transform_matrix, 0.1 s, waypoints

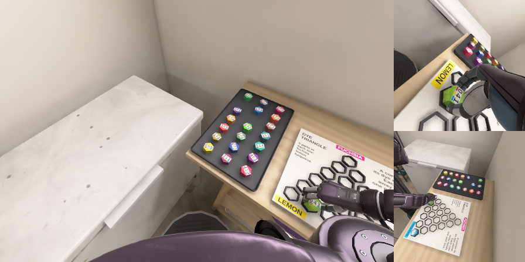R 172 -370 891, 0 0 -100, 65 76 0, 31, tips 13 18 105, 19 61 105, 5 61 105, -8 36 47, -18 35 42. Base. Camera 121 -9 1386, 57 -4 -82, -8 -100 0
matrix: -0.763 0.647 0.002 0.172 0.647 0.763 0.004 -0.370 0.001 0.004 -1.000 0.891; gripper: 0.031; thumb: 0.013 0.018 0.105; index: 0.019 0.061 0.105; middle: 0.005 0.061 0.105; ring: -0.008 0.036 0.047; little: -0.018 0.035 0.042
base: 0.000 0.000 0.000

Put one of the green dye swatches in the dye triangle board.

matrix: -0.758 0.653 0.005 0.172 0.653 0.758 -0.001 -0.370 -0.005 0.002 -1.000 0.883; gripper: 0.016; thumb: 0.014 0.031 0.102; index: 0.019 0.054 0.103; middle: 0.005 0.055 0.103; ring: -0.008 0.035 0.047; little: -0.018 0.034 0.043
